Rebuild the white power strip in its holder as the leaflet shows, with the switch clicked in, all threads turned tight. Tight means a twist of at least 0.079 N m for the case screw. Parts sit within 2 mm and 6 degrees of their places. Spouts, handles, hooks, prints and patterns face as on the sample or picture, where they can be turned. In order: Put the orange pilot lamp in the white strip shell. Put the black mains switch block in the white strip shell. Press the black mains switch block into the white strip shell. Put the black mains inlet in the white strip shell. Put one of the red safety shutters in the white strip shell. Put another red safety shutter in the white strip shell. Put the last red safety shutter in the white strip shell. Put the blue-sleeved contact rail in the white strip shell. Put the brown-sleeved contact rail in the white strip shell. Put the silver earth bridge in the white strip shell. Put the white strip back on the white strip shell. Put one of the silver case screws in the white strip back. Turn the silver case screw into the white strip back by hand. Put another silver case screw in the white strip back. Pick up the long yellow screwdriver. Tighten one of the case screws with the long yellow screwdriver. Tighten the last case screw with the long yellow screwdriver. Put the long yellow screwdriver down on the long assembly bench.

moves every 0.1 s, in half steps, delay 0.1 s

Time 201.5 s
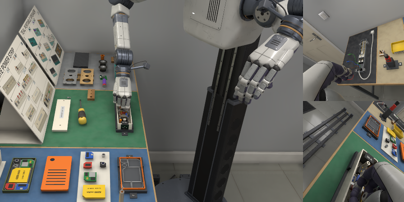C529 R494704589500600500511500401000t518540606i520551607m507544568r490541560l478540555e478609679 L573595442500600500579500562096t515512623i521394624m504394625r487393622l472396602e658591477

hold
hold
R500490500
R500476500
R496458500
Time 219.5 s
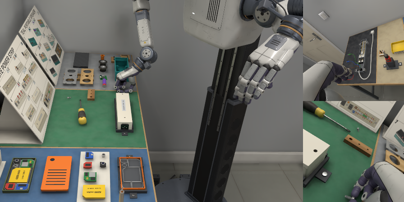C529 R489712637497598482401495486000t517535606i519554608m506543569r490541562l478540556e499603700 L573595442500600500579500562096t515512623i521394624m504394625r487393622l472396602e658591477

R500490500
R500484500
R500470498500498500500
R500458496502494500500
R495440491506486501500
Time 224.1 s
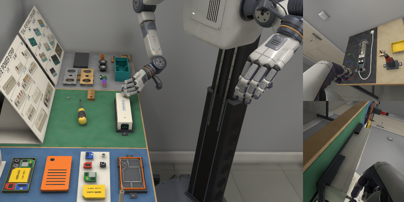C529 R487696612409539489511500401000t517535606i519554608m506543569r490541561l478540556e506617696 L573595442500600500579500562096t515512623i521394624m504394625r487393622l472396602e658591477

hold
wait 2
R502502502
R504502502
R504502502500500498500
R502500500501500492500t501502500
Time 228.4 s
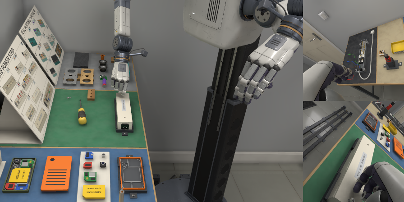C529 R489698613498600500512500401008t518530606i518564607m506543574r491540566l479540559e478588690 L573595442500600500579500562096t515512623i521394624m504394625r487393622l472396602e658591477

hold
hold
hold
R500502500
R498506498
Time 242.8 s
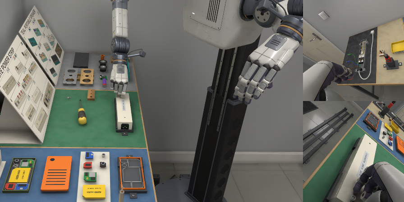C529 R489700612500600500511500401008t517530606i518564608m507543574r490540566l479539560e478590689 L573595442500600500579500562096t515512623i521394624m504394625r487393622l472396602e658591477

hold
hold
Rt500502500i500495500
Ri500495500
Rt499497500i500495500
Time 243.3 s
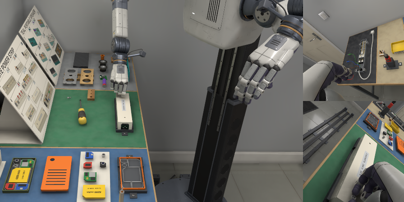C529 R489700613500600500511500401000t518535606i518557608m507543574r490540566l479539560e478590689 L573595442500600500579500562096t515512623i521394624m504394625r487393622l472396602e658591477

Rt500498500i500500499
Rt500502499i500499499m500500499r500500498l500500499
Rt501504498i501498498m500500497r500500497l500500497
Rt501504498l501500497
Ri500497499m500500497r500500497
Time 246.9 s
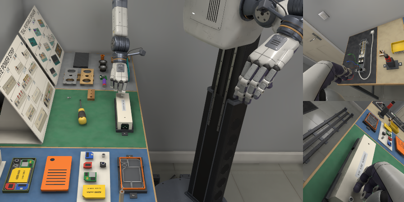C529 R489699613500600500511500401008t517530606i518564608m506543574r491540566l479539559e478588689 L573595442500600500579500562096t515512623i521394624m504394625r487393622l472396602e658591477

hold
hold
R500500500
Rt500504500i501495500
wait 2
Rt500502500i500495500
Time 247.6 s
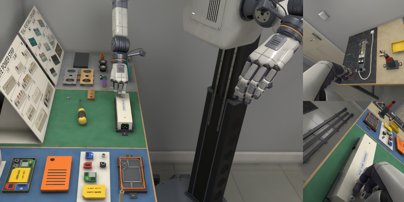C529 R489700613500600500511500401003t518533606i518560608m506543574r491540566l479539559e478589689 L573595442500600500579500562096t515512623i521394624m504394625r487393622l472396602e658591477

Rt500502500i500495500
Rt500498500i500495500
Rt500496500i501495500
Rt500500499i500499499
Rt500503499i500499499m500500497r500500498l500500498
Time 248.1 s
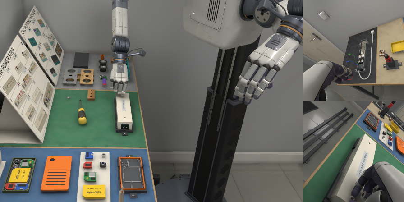C529 R489700613500600500511500401001t517533606i519555608m506543574r491540566l479539559e478589689 L573595442500600500579500562096t515512623i521394624m504394625r487393622l472396602e658591477

Rt500505499i500498498r500500497l500500497
Rt500503499i500498499m500500497
Rm500500497r500500497l500500498
Rm500500497l500501498
Rr499501498
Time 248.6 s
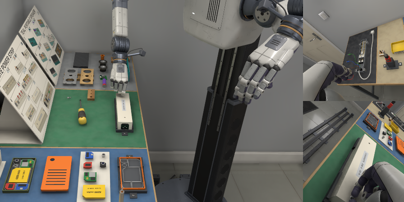C529 R489700613500600500511500401000t517535606i519554607m506544570r491540562l479539556e478589689 L573595442500600500579500562096t515512623i521394624m504394625r487393622l472396602e658591477

hold
Rm500500499
hold
Rt501503499i501498499m500500499r500501499l500500499
Rm500500499
Rr500501498
R500502498m500500499
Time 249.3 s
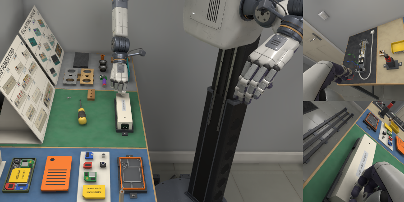C529 R489700613500600500511500401000t517535605i520554607m506544568r490542560l478540554e478589689 L573595442500600500579500562096t515512623i521394624m504394625r487393622l472396602e658591477

R498502496
hold
hold
Rt500500501i499499500
Rr500500501
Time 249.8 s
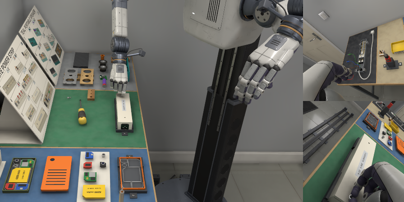C529 R488700613500600500511500401000t518536605i520553607m506544567r490542559l478540554e477589689 L573595442500600500579500562096t515512623i521394624m504394625r487393622l472396602e658591477

Rm500500501
Rt500501500i500499500l501500501
hold
hold
Rl500500499
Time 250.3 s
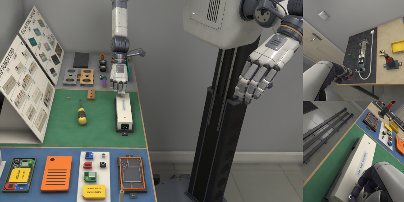C529 R488700613500600500511500401000t518536606i519553607m506544568r490542560l479540555e477589689 L573595442500600500579500562096t515512623i521394624m504394625r487393622l472396602e658591477

Rt500498500i500501500
Rt500496501i500503500
Rt500493502i499506500
Rt500495500i499509500m500500502r500500502l500500502
R500500498t500497500r500498503l500499504
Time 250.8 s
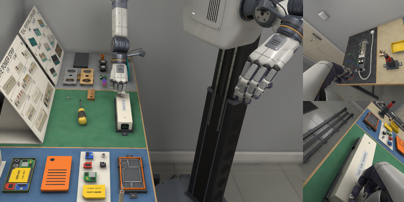C529 R488700613500600500511500401001t518533607i519556607m506544568r490542560l478540554e477589689 L573595442500600500579500562096t515512623i521394624m504394625r487393622l472396602e658591477

Rm500501503r500498504
Rm500500505l501499503
Ri500501501r500500502
Rr500500502l501500502
hold
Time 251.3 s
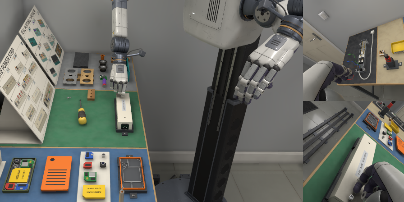C529 R488700613500600500511500401008t517530606i518563607m506544573r490540564l479539558e477589689 L573595442500600500579500562096t515512623i521394624m504394625r487393622l472396602e658591477

R500498500
R500490500
R500480500
R500468500
R500462500
R500466500
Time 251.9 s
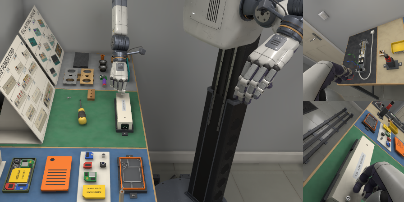C529 R488697613500600500511500401008t517530606i518564608m506544574r490540566l479539560e477587690 L573595442500600500579500562096t515512623i521394624m504394625r487393622l472396602e658591477

R500476500
hold
R500496500
hold
hold
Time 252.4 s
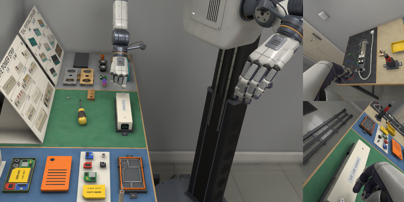C529 R488691613500600500511500401008t517530606i518564608m506544574r490540566l479539560e478583691 L573595442500600500579500562096t515512623i521394624m504394625r487393622l472396602e658591477

Rt500499501i499501502
Rt501493509i498510511
Rt501478517i497525517
Rt499467516i498534513
Rt498466508i500528505
Ri500518499
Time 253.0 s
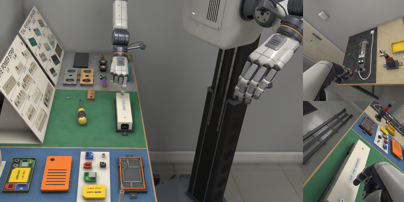C529 R488691613500600500511500401056t517499625i515597625m506544574r490540566l479539560e478583691 L573595442500600500579500562096t515512623i521394624m504394625r487393622l472396602e658591477

Rt498489498
hold
hold
Rt500516501i500489501
Rt500517502i500489502
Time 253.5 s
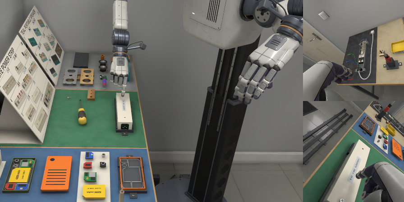C529 R488691613500600500511500401067t515491623i515603624m506544574r490540566l479539560e478583691 L573595442500600500579500562096t515512623i521394624m504394625r487393622l472396602e658591477

Rt500516501i500487501
Rt500513500i500488500
Rt500512500i500489500
Rt500514500i500489500
Rt500512500i500488500
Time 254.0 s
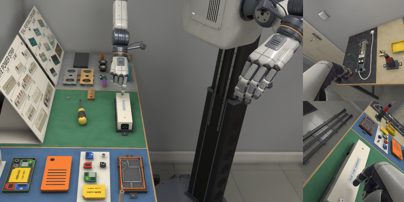C529 R488691613500600500511500401033t515515625i515583625m506544574r490540566l479539560e478583691 L573595442500600500579500562096t515512623i521394624m504394625r487393622l472396602e658591477

Rt500509500i500488500
Rt500508500i500488500
Rt500509500i500488500
Rt500502499i500495499l500500499
Rt500503500i500495500l500501500
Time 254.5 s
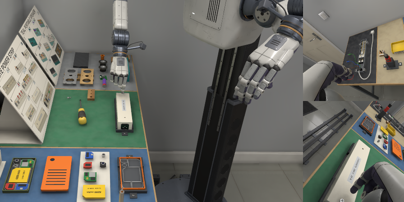C529 R488691613500600500511500401013t515527625i515567626m506544574r490540566l479539560e478583691 L573595442500600500579500562096t515512623i521394624m504394625r487393622l472396602e658591477

Rt500502499i500496499l500500499
Rt500506499i501494499m500500497r500501498l500500498
Rt500501500i500498500m499500500r500501500l500499500
Rt500504499i500496499m500500499r500500499l500500499
Rt500499500i500501500m500500502r500500501l500500501
Rt500504499i500496499m500500499r500500499l501501499
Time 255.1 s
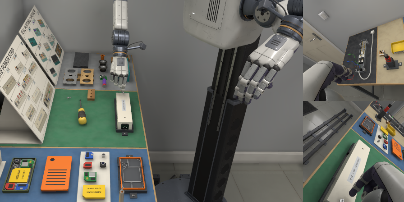C529 R488691613500600500511500401004t515532623i516560624m506543573r490540565l479539558e478583691 L573595442500600500579500562096t515512623i521394624m504394625r487393622l472396602e658591477

Rt500499500i500501500m500500501r500500501l501500501
R498502502t500503500i500497500m500500498r500500499l501500499
Rt500502500m500500497r500500497l500500498
Rr500500497
Rt499497501i499504501m500500502r500500502l500500502
Rr500500502l500500502
Rm500500502r500500502
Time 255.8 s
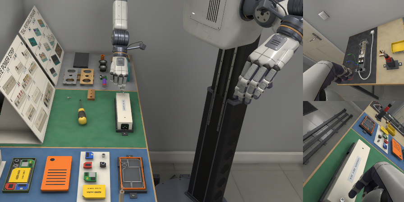C529 R488692613500600500511500401003t515533624i516560625m506543572r490540564l479539558e478583691 L573595442500600500579500562096t515512623i521394624m504394625r487393622l472396602e658591477

Rm500500502r500500501l500500501
R500502502t500499500i500501500
hold
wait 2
R498500500
hold
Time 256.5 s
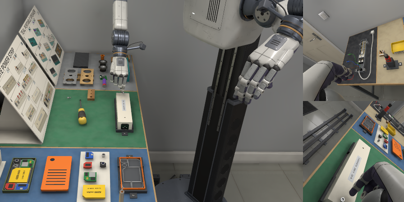C529 R488692613500600500511500401008t515530624i515563625m506543575r490540566l478539559e478583691 L573595442500600500579500562096t515512623i521394624m504394625r487393622l472396602e658591477

hold
R500502502
hold
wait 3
R500500502
hold
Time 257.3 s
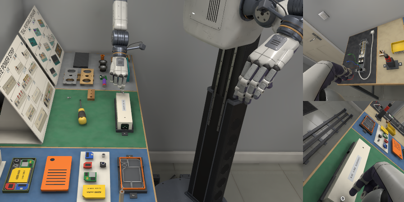C529 R488692613500600500511500401008t515530624i515563625m506543575r490540566l478539559e478583691 L573595442500600500579500562096t515512623i521394624m504394625r487393622l472396602e658591477

hold
R500502500
hold
hold
hold
R502500500498500502500
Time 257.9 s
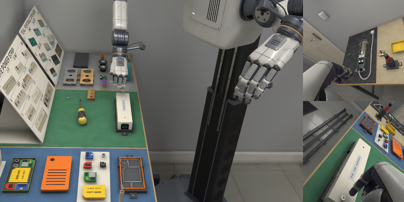C529 R488692614500600500511500401008t515530624i515563625m506543575r490540566l478539559e478583691 L573595442500600500579500562096t515512623i521394624m504394625r487393622l472396602e658591477

R504502500499500506500
R506504499499500512500
R508506499498500516500
R510506499496500521500
R512506499497500523500
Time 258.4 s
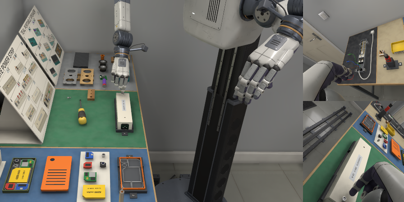C529 R489693613492600499511500401008t515530624i515563625m506543575r490540566l478539559e481586693 L573595442500600500579500562096t515512623i521394624m504394625r487393622l472396602e658591477

R510506497498500520500
R508504497498500514500
R504506498499500508500
R502508500
R500508500
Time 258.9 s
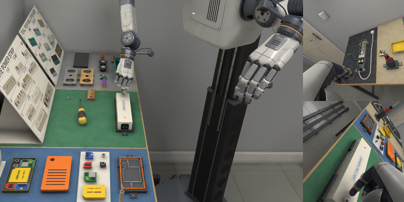C529 R490695613479598497511500401008t515530624i515563625m506543575r490540566l478539559e483589694 L573595442500600500579500562096t515512623i521394624m504394625r487393622l472396602e658591477

hold
R500502500
Rt500501500i500499500
Rt500505500i500495500
hold
Ri500495500
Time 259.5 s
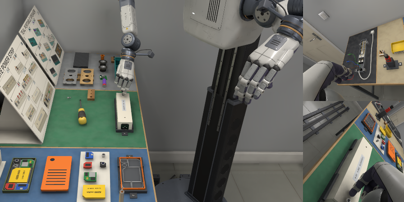C529 R490695613479598497511500401003t515534624i516560626m506543575r490540566l478539559e483589694 L573595442500600500579500562096t515512623i521394624m504394625r487393622l472396602e658591477

Rt500504500i501495500
Rt500504500i501495500
Rt500504500i501494500
Rt501503499i501496499m500500499
Rt501504498i501494497m500500497r500500497l501500498
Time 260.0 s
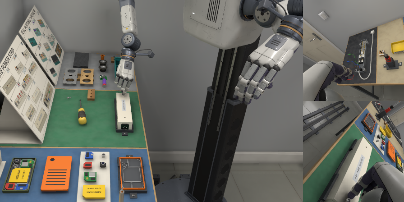C529 R490695613479598497511500401000t515536625i516556627m506543574r490540566l478539559e483589694 L573595442500600500579500562096t515512623i521394624m504394625r487393622l472396602e658591477

hold
Rt501505498i500496498m500500497r500500497l501500497
Rm500500497r500500497
hold
Rm500500497r500501498l500501498
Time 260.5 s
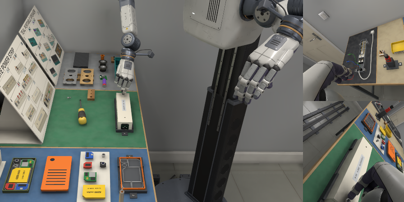C529 R490695613479598497511500401000t515536624i516556625m507544570r490540562l479539556e483589694 L573595442500600500579500562096t515512623i521394624m504394625r487393622l472396602e658591477

Rt501504499i501497499
R500500500500500498500
R500500500500500496500
R498500500501500492500
R496500500502500486500
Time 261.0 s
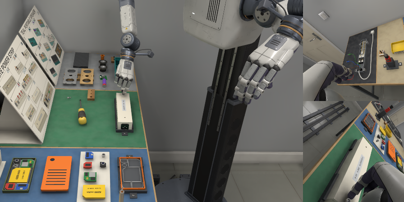C529 R490695613482598498511500401000t515536624i517556625m507544568r490541561l479540555e483589694 L573595442500600500579500562096t515512623i521394624m504394625r487393622l472396602e658591477

R494500499504500479500
R494502499503500475500
R494500499501500478500
R494500501502500480500
R496500500500500484500
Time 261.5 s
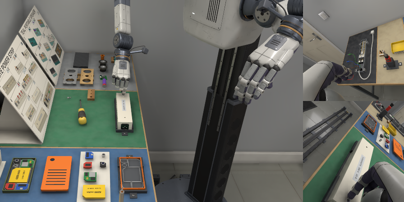C529 R490696613497600499511500401000t515536624i517556625m507544568r490541561l479540555e480587692 L573595442500600500579500562096t515512623i521394624m504394625r487393622l472396602e658591477

R496500498500500486500
R498502498501500488500
R496500498503500490500
hold
hold
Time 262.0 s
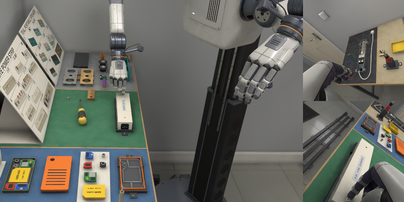C529 R489695613508600500511499401000t515536624i517556625m507544568r490541561l479540555e473583685 L573595442500600500579500562096t515512623i521394624m504394625r487393622l472396602e658591477

hold
hold
hold
hold
hold
R500500502
